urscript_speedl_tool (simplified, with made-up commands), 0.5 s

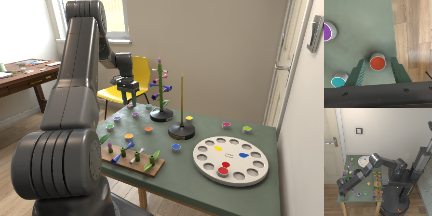R -184 430 968, 0 100 0, -86 0 51, 50. Base. Camera 1258, -1 43 90, 100 3 0

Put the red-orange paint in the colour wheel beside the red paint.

speedl(in_tool([-0.001, 0.001, 0.005, 0.00, 0.00, 0.00]), a=5)
rq_move(190)
set_base([0.000, 0.000, 0.000])
